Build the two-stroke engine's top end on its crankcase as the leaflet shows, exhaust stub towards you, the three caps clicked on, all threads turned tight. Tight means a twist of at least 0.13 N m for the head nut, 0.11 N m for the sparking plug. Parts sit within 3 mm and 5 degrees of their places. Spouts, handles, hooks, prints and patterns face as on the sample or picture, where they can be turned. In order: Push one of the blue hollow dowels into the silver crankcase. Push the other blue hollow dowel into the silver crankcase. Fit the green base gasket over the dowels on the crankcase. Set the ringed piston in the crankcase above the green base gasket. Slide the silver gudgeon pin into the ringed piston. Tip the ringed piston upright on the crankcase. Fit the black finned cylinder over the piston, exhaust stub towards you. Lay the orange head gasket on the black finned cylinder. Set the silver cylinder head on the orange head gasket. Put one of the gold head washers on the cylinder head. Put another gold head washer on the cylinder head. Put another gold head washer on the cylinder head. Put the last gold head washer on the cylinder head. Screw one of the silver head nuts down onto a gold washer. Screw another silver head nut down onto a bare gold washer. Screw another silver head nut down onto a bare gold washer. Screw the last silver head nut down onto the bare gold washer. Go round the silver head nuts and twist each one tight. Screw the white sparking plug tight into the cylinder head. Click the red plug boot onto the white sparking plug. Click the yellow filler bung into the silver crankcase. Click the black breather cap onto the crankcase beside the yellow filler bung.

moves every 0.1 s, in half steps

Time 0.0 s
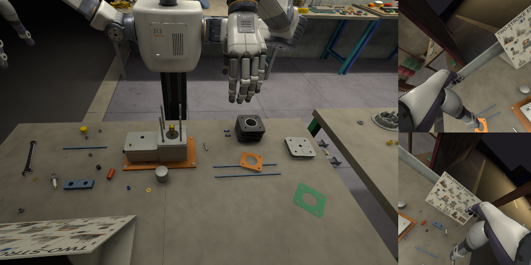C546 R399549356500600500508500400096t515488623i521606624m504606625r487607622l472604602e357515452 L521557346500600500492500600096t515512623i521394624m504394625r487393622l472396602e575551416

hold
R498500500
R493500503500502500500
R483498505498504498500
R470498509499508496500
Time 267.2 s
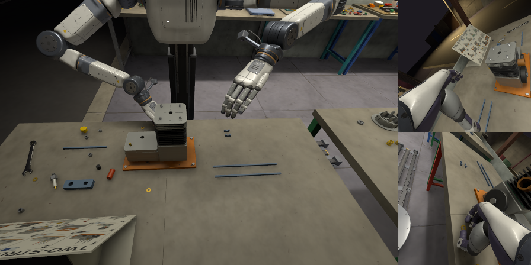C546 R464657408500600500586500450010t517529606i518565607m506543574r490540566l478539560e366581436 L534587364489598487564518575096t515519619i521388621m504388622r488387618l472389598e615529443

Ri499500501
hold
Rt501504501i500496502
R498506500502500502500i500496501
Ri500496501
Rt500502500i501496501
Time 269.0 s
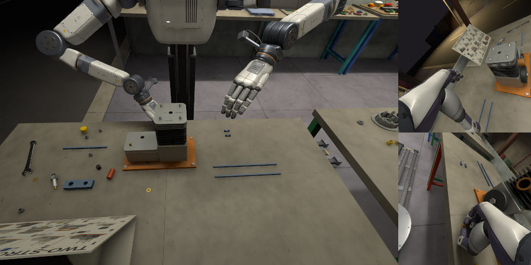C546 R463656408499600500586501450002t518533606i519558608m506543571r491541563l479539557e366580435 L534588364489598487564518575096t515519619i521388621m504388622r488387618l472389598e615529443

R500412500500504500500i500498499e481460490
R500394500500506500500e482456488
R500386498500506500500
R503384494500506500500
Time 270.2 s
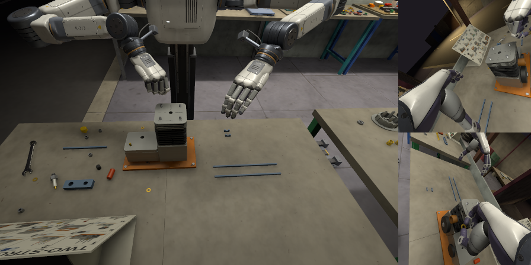C546 R469597389500600500579500438002t518533606i518558608m506543570r490541562l478540556e369557417 L534588364489598487564517575096t515519619i521388621m504388622r488387618l472389598e615529443

R526462415500508500500
R516510444
R506552477498504500500
R498550498
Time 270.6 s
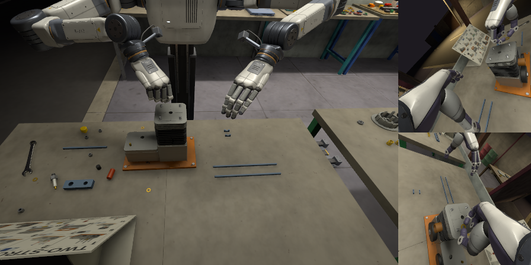C546 R474596375500600501576501435002t518533606i518558608m506543570r490541562l478540556e375558411 L534588364489598487564518575096t515519619i521388621m504388622r488387618l472389598e615529443

R498520502
hold
hold
hold
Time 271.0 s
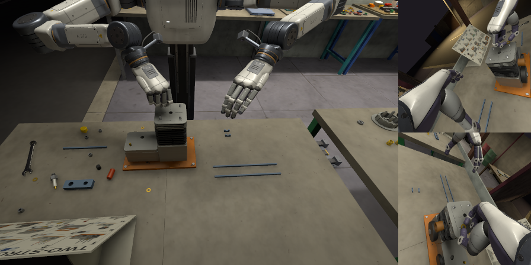C546 R473598375500600500576500434002t518533606i518558608m506543570r490541562l478540556e375559412 L534587364489598487564518575096t515519619i521388621m504388622r488387618l472389598e615529443

hold
R498504502502500500500
R498508502
R498510500502500500500
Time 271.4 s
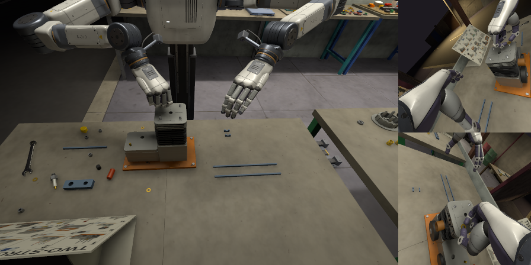C546 R473599375500600501576501435002t518533606i518558608m506543570r490541562l478540556e375560412 L534588364489598487564518575096t515519619i521388621m504388622r488387618l472389598e615529443

R500510500
R500512500
R500512500
hold
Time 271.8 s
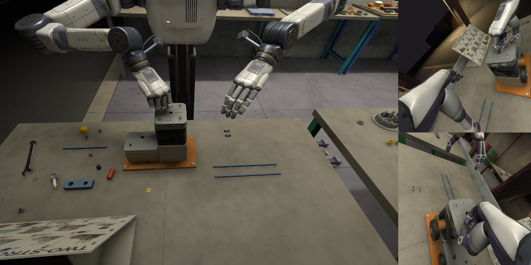C546 R473602375500600501576501435002t518533606i518558608m506543570r490541562l478540556e375561413 L534588364489598487564518575096t515519619i521388621m504388622r488387618l472389598e615529443

R500502500
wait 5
R502500502
hold
hold
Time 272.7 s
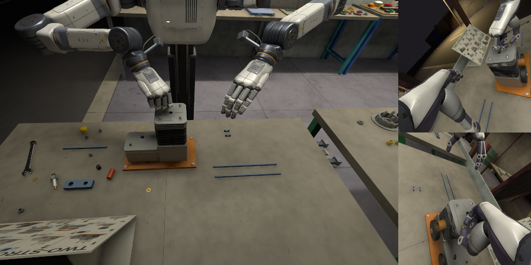C546 R473602375500600501576501434002t518533606i518558607m506543570r490541562l478540556e375561413 L534588364489598487564518575096t515519619i521388621m504388622r488387618l472389598e615529443

hold
Ri500499500
Rt501500500i500499500
Rt500498500i500502500
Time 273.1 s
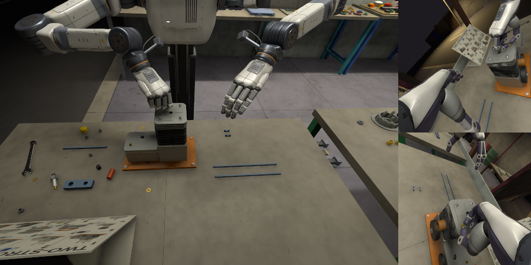C546 R473602375500600501576501435002t518533606i518558608m506543570r490541562l478540556e375561413 L534588364489598487564518575096t515519619i521388621m504388622r488387618l472389598e615529443

Rt500495501i500505500
Rt499496500i499506500m500500501r500500501l500500501
Rt500498500m500500502r500500502l500500502
Rm500500503
